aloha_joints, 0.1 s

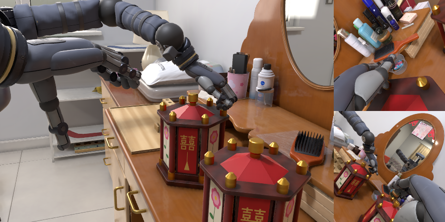R joints 77 109 -70 123 146 -42 -54, 397 -330 324, 34 37 -86, 58 64 50, 96, tips 15 -12 123, 21 106 124, 4 106 125, -13 107 122, -28 104 102. L joints 98 25 -104 88 63 -55 60, 641 42 183, 5 -2 -100, -96 26 -6, 0, tips 64 -96 80, 24 -69 99, 4 -71 103, -13 -66 99, -31 -59 85. Torso joints 649. Base. Camera 464 -749 462, 7 94 -32, 100 -7 1
[1.716, 0.433, -1.823, 1.536, 1.108, -0.953, 1.054, 0.00, 0.064, -0.096, 0.080, 0.024, -0.069, 0.099, 0.004, -0.071, 0.103, -0.013, -0.066, 0.099, -0.031, -0.059, 0.085, 1.346, 1.906, -1.217, 2.155, 2.549, -0.732, -0.934, 1.00, 0.015, -0.012, 0.123, 0.021, 0.106, 0.124, 0.004, 0.106, 0.125, -0.013, 0.107, 0.122, -0.028, 0.104, 0.102, 0.649, 0.000, 0.000, 0.000]

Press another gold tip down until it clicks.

[1.738, 0.416, -1.841, 1.507, 1.198, -0.968, 1.005, 0.00, 0.065, -0.095, 0.079, 0.021, -0.067, 0.102, 0.007, -0.071, 0.108, -0.012, -0.066, 0.099, -0.031, -0.059, 0.085, 1.344, 1.900, -1.212, 2.150, 2.546, -0.734, -0.929, 1.00, 0.015, -0.012, 0.123, 0.021, 0.106, 0.124, 0.004, 0.106, 0.125, -0.013, 0.107, 0.122, -0.028, 0.104, 0.102, 0.648, 0.000, 0.000, 0.000]
